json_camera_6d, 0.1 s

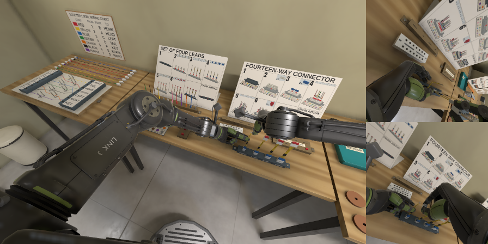R 288 33 581, 5 56 83, 45 -75 48, 0, tips 15 37 125, 17 55 126, 7 45 62, -10 43 56, -22 42 51. L 282 74 663, 93 33 -13, -14 0 -99, 19, tips 15 -30 124, 23 -64 125, 6 -64 125, -10 -40 66, -21 -39 59. Base. Head 6 49. Camera 1426, 0 -66 -75
{"right": {"position": [0.288, 0.033, 0.581], "rotation": [-0.891, -0.348, 0.292, 0.451, -0.750, 0.483], "gripper": 0.000, "thumb": [0.015, 0.037, 0.125], "index": [0.017, 0.055, 0.126], "middle": [0.007, 0.045, 0.062], "ring": [-0.010, 0.043, 0.056], "little": [-0.022, 0.042, 0.051]}, "left": {"position": [0.282, 0.074, 0.663], "rotation": [0.328, -0.943, -0.050, -0.140, 0.004, -0.990], "gripper": 0.019, "thumb": [0.015, -0.030, 0.124], "index": [0.023, -0.064, 0.125], "middle": [0.006, -0.064, 0.125], "ring": [-0.010, -0.040, 0.066], "little": [-0.021, -0.039, 0.059]}, "base": [0.000, 0.000, 0.000], "head": [0.104, 0.850]}

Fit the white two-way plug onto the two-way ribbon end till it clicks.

{"right": {"position": [0.288, 0.033, 0.581], "rotation": [-0.891, -0.347, 0.292, 0.451, -0.750, 0.483], "gripper": 0.001, "thumb": [0.017, 0.047, 0.121], "index": [0.018, 0.044, 0.122], "middle": [0.007, 0.045, 0.062], "ring": [-0.010, 0.042, 0.057], "little": [-0.022, 0.042, 0.051]}, "left": {"position": [0.285, 0.074, 0.663], "rotation": [0.329, -0.943, -0.051, -0.139, 0.005, -0.990], "gripper": 0.018, "thumb": [0.015, -0.030, 0.124], "index": [0.023, -0.064, 0.125], "middle": [0.006, -0.064, 0.125], "ring": [-0.010, -0.040, 0.066], "little": [-0.021, -0.039, 0.059]}, "base": [0.000, 0.000, 0.000], "head": [0.104, 0.850]}
